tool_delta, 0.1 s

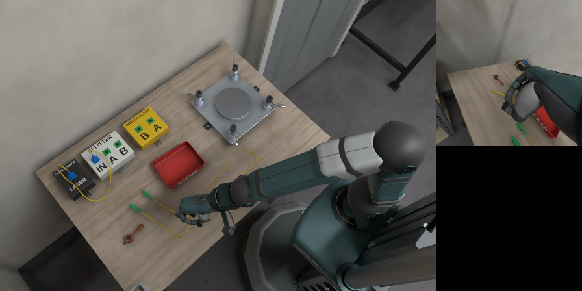R -17 1047 241, -12 95 -29, -95 -2 32, 0, tips 17 40 107, 19 51 109, 7 45 63. Base. Camera 1199, 6 91 42, 100 -6 0

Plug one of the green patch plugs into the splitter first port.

R527507460498509508500t505526478i506476478m500500501 B500500500
